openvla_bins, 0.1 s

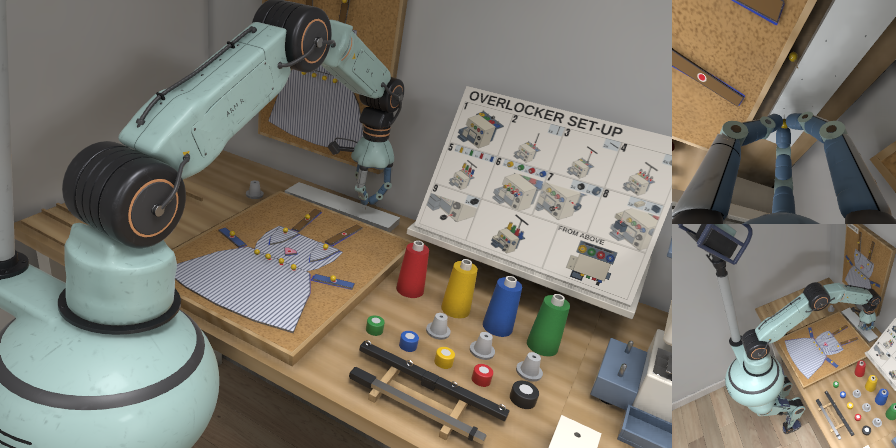R 73 -62 1390, -10 87 48, 52 -37 77, 5, tips 0 -10 146, 10 6 146, -9 5 146. Base. Camera 668, 9 -87 -49

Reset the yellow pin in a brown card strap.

125 126 120 128 128 128 0 128 128 128 128 128 128 128 128 128 128 128 128
